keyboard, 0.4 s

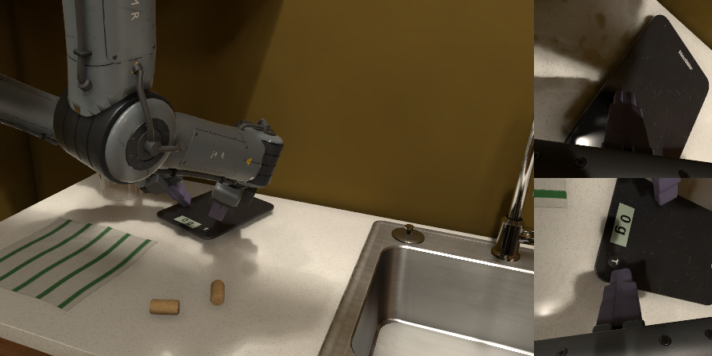R -81 437 896, -31 83 46, 26 -39 88, 0. L -166 468 1022, 48 78 40, 88 -44 -20, 0. Camera 506, 1 37 93, 100 -4 0

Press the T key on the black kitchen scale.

R> a2 f3 w2 L> a1 f3
